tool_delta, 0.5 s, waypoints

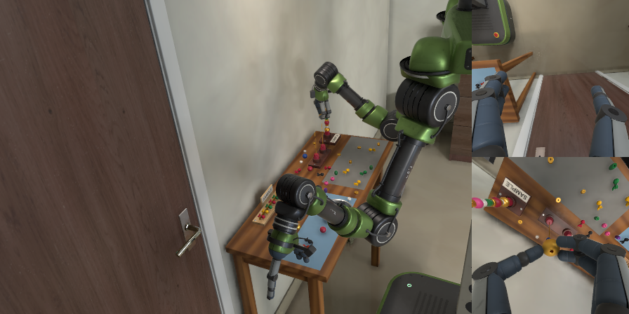R 258 878 1731, 0 100 -1, 21 -1 -98, 18, tips 0 -18 129, 12 16 131, -12 17 130. L 9 844 795, 0 100 0, -64 0 -77, 126, tips 0 75 145, 12 -74 147, -12 -74 147. Base. Camera 1880, -8 51 86, 99 15 0

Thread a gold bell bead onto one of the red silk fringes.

R498498520501499500497t500502499i500498499m500499500 L500500500500500500500 B500500500
